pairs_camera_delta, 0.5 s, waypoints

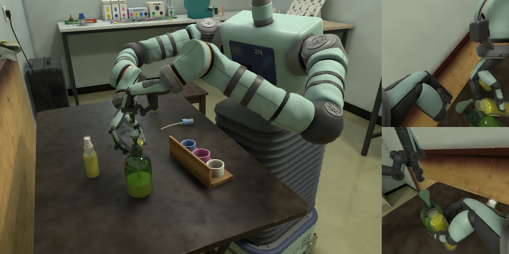R -141 48 795, 60 80 -7, -73 51 -46, 25, tips 11 19 104, 18 56 106, 3 57 106. L -131 -17 711, -32 87 37, 93 22 29, 0, tips 18 -37 68, 14 -40 105, 5 -37 63. Base. Camera 1235, -1 -90 -44

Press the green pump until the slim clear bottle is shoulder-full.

R: position x=+1 y=-1 z=+0 rotation rx=+0.0 ry=+0.0 rz=+0.1 grip=-15 thumb thumb_x=+4 thumb_y=+30 thumb_z=-11 index index_x=-1 index_y=-20 index_z=-7 middle middle_x=+1 middle_y=-12 middle_z=-4 | L: position x=+1 y=-1 z=+0 thumb thumb_x=+0 thumb_y=-1 thumb_z=+0 index index_x=+0 index_y=-1 index_z=+1 middle middle_x=+0 middle_y=+0 middle_z=+0 | base forward=+0 left=+0 turn_left=+0.0
